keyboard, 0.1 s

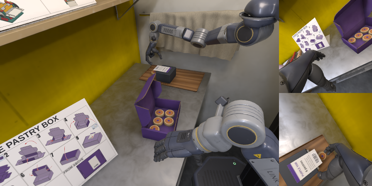R 59 511 1044, 44 90 -7, -89 44 11, 68, tips 15 5 124, 24 89 125, 7 88 125, -10 40 66, -21 39 60. L 65 446 249, 0 100 0, 92 0 -40, 96, tips 15 12 123, 21 -106 124, 4 -106 125, -13 -107 122, -28 -104 102. Base. Camera 640, -7 61 79, 99 12 0

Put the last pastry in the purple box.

R> w1
